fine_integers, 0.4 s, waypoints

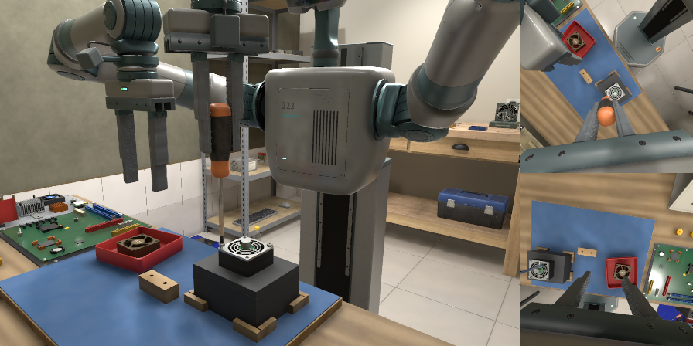R 531 -111 184, 0 0 -100, -10 -99 0, 74. L 545 69 264, 0 1 -100, -84 55 0, 29. Base. Camera 941 402 340, -81 -54 -23, -56 83 0
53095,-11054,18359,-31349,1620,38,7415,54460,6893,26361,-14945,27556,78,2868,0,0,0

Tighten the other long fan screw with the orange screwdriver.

53112,-11058,18363,-31360,1620,49,7415,54527,6766,26066,1395,31389,27,0,-4,-2,0
